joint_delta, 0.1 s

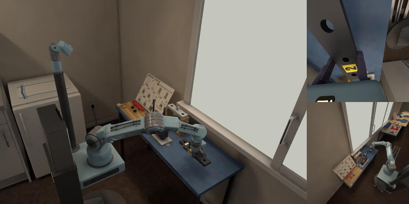R joints 56 56 43 81 -61 70 -114, 569 -320 105, -1 0 -100, -100 -2 1, 55. Torso joints 447. Base. Camera -248 -1043 1108, 48 72 -50, 84 -54 3

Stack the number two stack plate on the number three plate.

R483450517545520500547490 B500500500
